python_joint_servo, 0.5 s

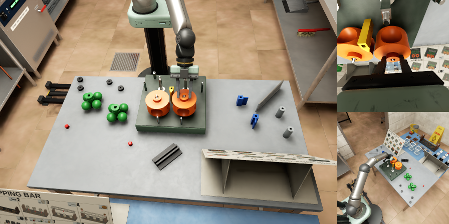R joints -31 53 -11 67 -16 29 39, 766 285 162, 60 0 -80, 0 100 0, 37. Torso joints 580. Base. Camera 1370 330 912, -56 -11 -82, -10 99 -7
arm.servo_j([-0.548, 0.922, -0.185, 1.163, -0.285, 0.501, 0.687])
arm.gripper.move(0.037)
torso.move(0.580)
base.move(0.000, 0.000, 0.000)

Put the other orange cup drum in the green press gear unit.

arm.servo_j([-0.555, 0.938, -0.196, 1.172, -0.287, 0.476, 0.701])
arm.gripper.move(0.026)
